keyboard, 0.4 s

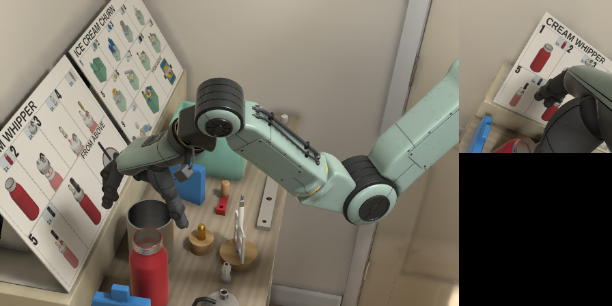R -115 750 822, 0 100 0, -92 0 39, 115, tips 19 -13 147, 30 125 149, 8 126 150, -13 48 80. Camera 1068, 2 60 80, 100 -4 0

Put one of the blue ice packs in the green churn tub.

> a16 s8 q15 x12 thumb 0 9 1 index 0 -11 1 middle 0 -9 0
